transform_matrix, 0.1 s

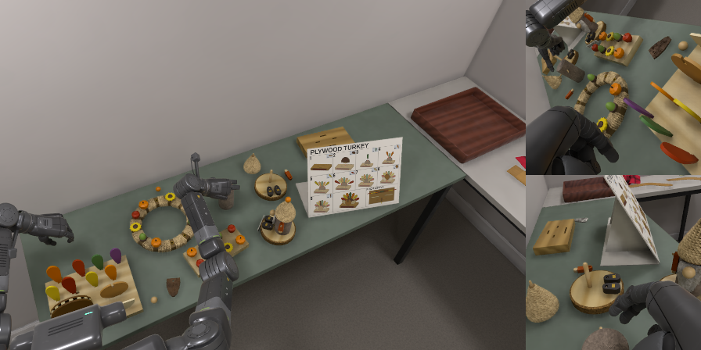R 620 -559 146, 56 -33 -76, -51 -86 0, 78, tips 15 0 125, 23 93 125, 6 93 125, -10 40 66, -21 39 60. L 598 14 187, 17 -4 -98, 23 97 0, 18, tips 15 -24 124, 15 -70 125, 6 -44 74, -10 -40 66, -22 -39 60. Base. Camera -296 -112 1374, 54 -37 -75, -49 -87 7
right matrix: 0.658 -0.508 0.556 0.620 -0.389 -0.861 -0.327 -0.559 0.645 -0.001 -0.764 0.146; gripper: 0.078; thumb: 0.015 0.000 0.125; index: 0.023 0.093 0.125; middle: 0.006 0.093 0.125; ring: -0.010 0.040 0.066; little: -0.021 0.039 0.060
left matrix: -0.958 0.232 0.169 0.598 0.228 0.973 -0.044 0.014 -0.174 -0.003 -0.985 0.187; gripper: 0.018; thumb: 0.015 -0.024 0.124; index: 0.015 -0.070 0.125; middle: 0.006 -0.044 0.074; ring: -0.010 -0.040 0.066; little: -0.022 -0.039 0.060
base: 0.000 0.000 0.000

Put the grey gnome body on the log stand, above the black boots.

right matrix: 0.655 -0.515 0.552 0.618 -0.395 -0.857 -0.331 -0.566 0.644 -0.001 -0.765 0.134; gripper: 0.077; thumb: 0.015 0.000 0.124; ring: -0.010 0.040 0.067
left matrix: -0.958 0.232 0.169 0.598 0.228 0.973 -0.044 0.014 -0.175 -0.003 -0.985 0.187; gripper: 0.017; thumb: 0.015 -0.023 0.124; index: 0.015 -0.069 0.125; ring: -0.010 -0.041 0.065; little: -0.021 -0.039 0.060
